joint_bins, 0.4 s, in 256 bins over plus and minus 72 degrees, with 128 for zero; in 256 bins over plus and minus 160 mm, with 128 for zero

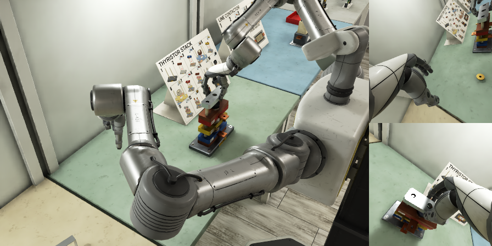R joints 117 60 -99 127 -106 67 -84, 493 -97 223, -1 1 -100, 100 3 -1, 33, tips 14 25 134, 27 75 135, 7 75 136, -11 46 60. L joints 91 97 -78 123 106 -52 6, 565 340 285, 0 0 -100, -76 65 0, 69, tips 12 -8 134, 26 -93 136, 7 -93 135, -11 -44 71. Torso joints 657. Base. Camera -81 903 987, 46 -64 -62, -81 -58 0

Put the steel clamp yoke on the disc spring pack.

126 125 125 129 123 126 133 46 128 128 127 128 128 128 128 128 128 128 128 128 128 128 128 128 128 128 128 170 128 128 128 128 128 128 128 128 128 128 128 128 128 128 128 128
